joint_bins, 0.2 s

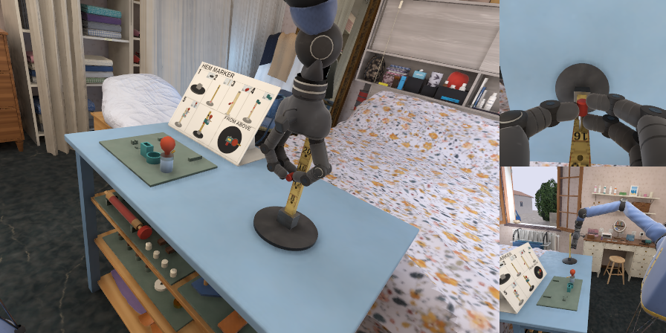R joints 124 34 -125 98 -66 21 40, 843 -228 157, 11 4 -99, -36 93 0, 6, tips 0 -16 158, 15 13 160, -15 11 160. Torso joints 502. Base. Camera 487 -648 422, 46 78 -43, 89 -43 18

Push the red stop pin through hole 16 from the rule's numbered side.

128 127 128 126 128 129 127 0 128 128 128 128 128 128 128 128 128 128 128 128 128
